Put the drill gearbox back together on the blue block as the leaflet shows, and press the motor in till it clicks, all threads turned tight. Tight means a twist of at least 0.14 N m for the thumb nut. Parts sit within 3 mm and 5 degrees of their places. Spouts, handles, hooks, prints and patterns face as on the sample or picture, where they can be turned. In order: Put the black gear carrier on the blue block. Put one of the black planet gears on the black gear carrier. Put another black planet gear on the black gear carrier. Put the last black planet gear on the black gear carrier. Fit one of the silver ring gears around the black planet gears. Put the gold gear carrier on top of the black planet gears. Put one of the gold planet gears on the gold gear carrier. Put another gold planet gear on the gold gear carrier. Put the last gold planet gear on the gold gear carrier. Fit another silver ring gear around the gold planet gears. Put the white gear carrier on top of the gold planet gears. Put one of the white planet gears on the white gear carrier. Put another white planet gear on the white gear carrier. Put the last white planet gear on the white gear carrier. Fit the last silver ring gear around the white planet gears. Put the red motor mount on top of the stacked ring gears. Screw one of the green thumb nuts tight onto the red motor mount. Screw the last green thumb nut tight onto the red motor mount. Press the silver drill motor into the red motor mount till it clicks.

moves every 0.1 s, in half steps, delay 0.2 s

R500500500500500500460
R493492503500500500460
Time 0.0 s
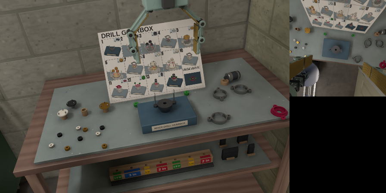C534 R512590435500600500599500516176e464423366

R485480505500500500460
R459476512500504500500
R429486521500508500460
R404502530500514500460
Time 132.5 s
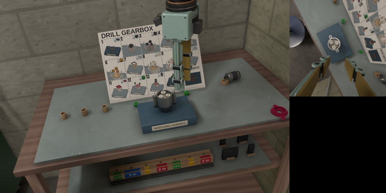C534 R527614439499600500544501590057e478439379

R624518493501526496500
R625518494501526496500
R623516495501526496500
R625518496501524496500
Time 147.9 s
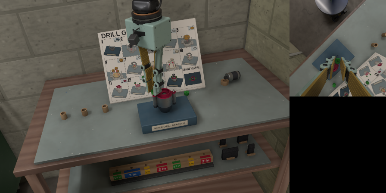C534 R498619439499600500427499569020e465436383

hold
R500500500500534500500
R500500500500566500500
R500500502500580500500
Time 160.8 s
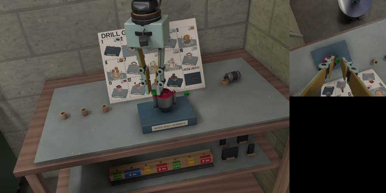C534 R498619439500600500405500530027e465436383

R500500500500432500500
R500500500500420500500
R500500500500420500500
R500500500500418500500
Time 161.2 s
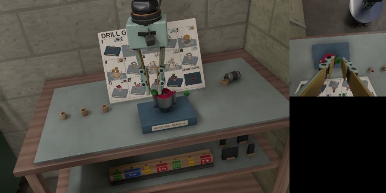C534 R498619439500600500400500498027e465436383

R500500500500418500500
R500500500500420500500
R500500500500420500500
R500500500500420500500
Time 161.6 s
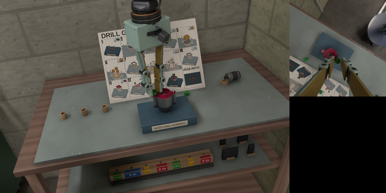C534 R498619439500600500415500447027e465436383

R500500500500420500500
R500500500500420500500
R500500500500420500500
R500500500500420500500
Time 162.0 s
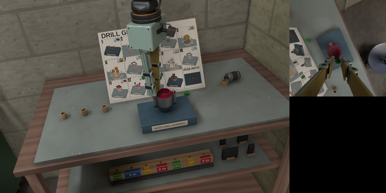C534 R498619439500600500467500406027e465436383

R500500500500420500500
R500500500500418500500
R500500500500418500500
R500500500500420500500
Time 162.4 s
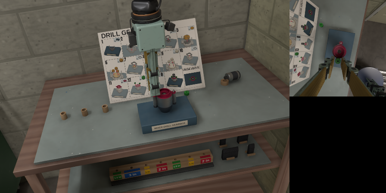C534 R498619439500600500527500404027e465436383

R500500500500420500500
R500500500500420500500
R500500500500420500500
R500500500500420500500
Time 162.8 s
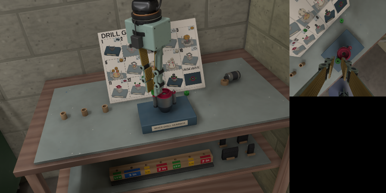C534 R498619439500600500577500437027e465436383

R500500500500420500500
R500500500500420498500
R500500500500420498500
R500500500500420500500
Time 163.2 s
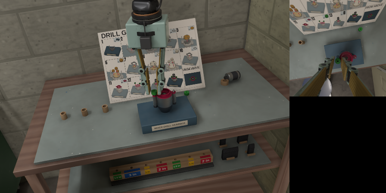C534 R498619439500600500600500492027e466436383

R500500500500420500500
R500500500500418500500
R500500500500418500500
R500500500500420500500
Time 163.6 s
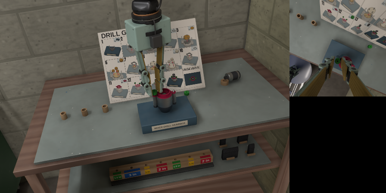C534 R498619439500600500587500550027e465436383

R500500500500420500500
R500500500500420500500
R500500500500420500500
R500500500500420500500
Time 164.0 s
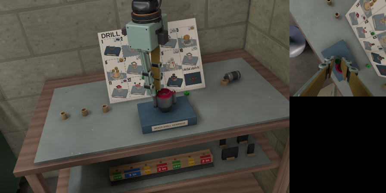C534 R498619439500600500542500591027e465436383

R500500500500420500500
R500500500500420500500
R500500500500420500485
R500500500500442500500
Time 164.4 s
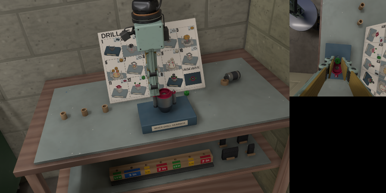C534 R498619439500600500483500599027e465436383

R500500500500474500500
hold
hold
hold
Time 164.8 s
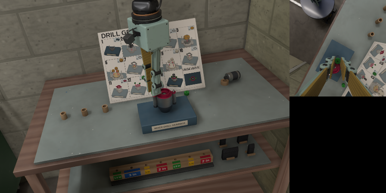C534 R498619439500600500450500587021e465436383

hold
R500498500500522500500
R500498500500554500500
R500498500500574500500
R500498500500580500500
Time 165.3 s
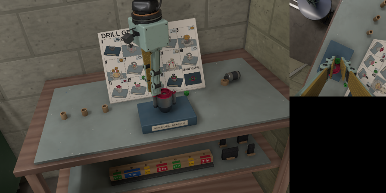C534 R498619439500600500456500590020e465436383

R500498500500580500500
R500498500500580500500
R500498500500580500500
R500498500500580500500
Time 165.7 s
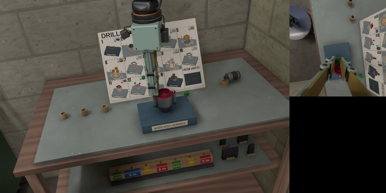C534 R498619439500600500520500598020e466436383

R500498500500580500500
R500498500500580500500
R500498500500582500500
R500498500500582500500
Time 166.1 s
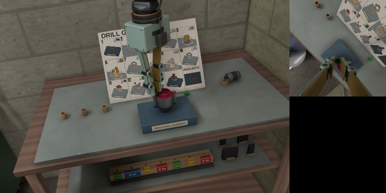C534 R498619439500600500572500569020e466436383

R500498500500580500500
R500498500500580500500
R500498500500580500500
R500498500500580500500
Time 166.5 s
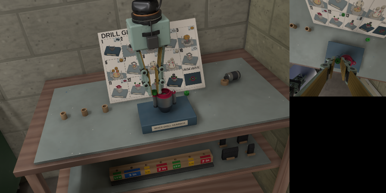C534 R498619439500600500599500515020e465436383

R500498500500580500500
R500498500500580500500
R500498500500580500500
R500498500500580500500
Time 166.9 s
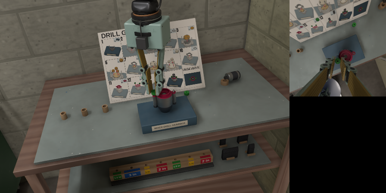C534 R498619439500600500590500456020e465436383

R500498500500580500500
R500498500500580500500
R500498500500580500500
R500498500500582500500
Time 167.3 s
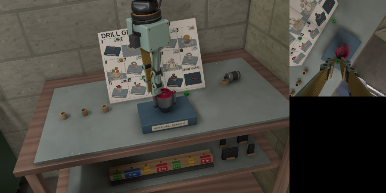C534 R498619439500600500549500413020e465436383

R500498500500582502500
R500498500500580502500
R500498500500580500500
R500498500500580498500
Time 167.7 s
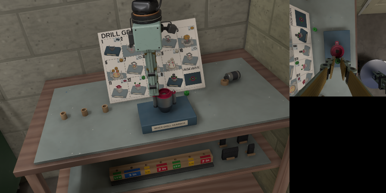C534 R498620439500600500497500400020e465436383

R500498500500580500500
R500498500502582502500
R500498500502582500500
R500498500498580500500
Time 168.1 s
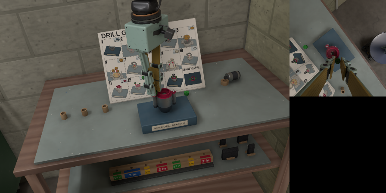C534 R498620439500600500441500419020e465436383

R500498500498578500500
R500498500500580500500
R500498500502582500500
R500498500502580500500
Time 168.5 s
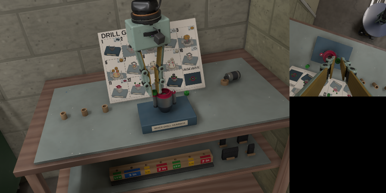C534 R498620439500600500403500474020e465436383

R500498500500570500510
R500498500500540500506
hold
hold
